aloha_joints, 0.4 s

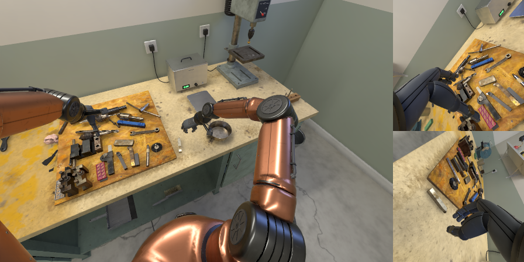R joints 45 63 38 84 -31 23 -81, 579 -241 84, 25 -11 -96, 38 92 0, 20, tips 13 23 105, 17 55 106, 4 56 105, -11 56 103. L joints -21 32 -17 97 -38 21 34, 583 135 313, 0 0 -100, -100 0 0, 81, tips 13 10 103, 18 -89 104, 3 -89 105, -11 -90 102. Torso joints 253. Camera 49 -33 776, 57 -27 -77, -43 -90 0
[-0.366, 0.551, -0.298, 1.696, -0.662, 0.365, 0.601, 1.00, 0.013, 0.010, 0.103, 0.018, -0.089, 0.104, 0.003, -0.089, 0.105, -0.011, -0.090, 0.102, 0.777, 1.101, 0.667, 1.469, -0.540, 0.397, -1.414, 0.25, 0.013, 0.023, 0.105, 0.017, 0.055, 0.106, 0.004, 0.056, 0.105, -0.011, 0.056, 0.103, 0.253]

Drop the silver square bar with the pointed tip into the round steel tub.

[-0.367, 0.550, -0.299, 1.698, -0.663, 0.365, 0.601, 1.00, 0.013, 0.010, 0.103, 0.018, -0.089, 0.104, 0.003, -0.089, 0.105, -0.011, -0.090, 0.102, 0.677, 1.176, 0.651, 1.441, -0.561, 0.420, -1.424, 0.35, 0.013, 0.020, 0.105, 0.017, 0.059, 0.106, 0.004, 0.059, 0.105, -0.011, 0.060, 0.102, 0.253]
